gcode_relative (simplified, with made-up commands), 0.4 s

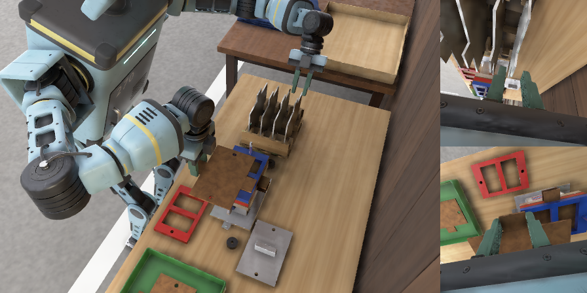R 422 -213 242, -1 0 -100, 3 100 0, 39. L 577 208 199, 0 -53 -85, 100 -1 0, 24. Base. Camera 714 -720 1005, -27 59 -77, 92 39 -2

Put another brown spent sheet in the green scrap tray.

T1 G91 G1 X-15.0 Y-102.2 Z-23.6 A0.0 B0.0 C0.0 S30.6
